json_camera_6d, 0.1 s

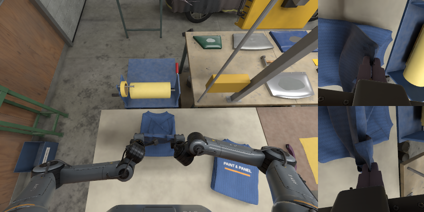R 106 190 744, -1 -10 99, -1 -99 -10, 4. L -105 184 745, -1 -9 100, -2 -100 -9, 7. Base. Head 0 69. Camera 980, 0 -36 -93
{"right": {"position": [0.106, 0.190, 0.744], "rotation": [-1.000, 0.015, -0.004, -0.015, -0.994, -0.105], "gripper": 0.004}, "left": {"position": [-0.105, 0.184, 0.745], "rotation": [-1.000, 0.019, -0.011, -0.018, -0.995, -0.094], "gripper": 0.007}, "base": [0.000, 0.000, 0.000], "head": [0.000, 1.201]}

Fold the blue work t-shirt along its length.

{"right": {"position": [0.106, 0.180, 0.762], "rotation": [-1.000, 0.016, -0.006, -0.015, -0.997, -0.079], "gripper": 0.000}, "left": {"position": [-0.105, 0.174, 0.764], "rotation": [-1.000, 0.010, -0.008, -0.010, -0.997, -0.076], "gripper": 0.007}, "base": [0.000, 0.000, 0.000], "head": [-0.001, 1.201]}
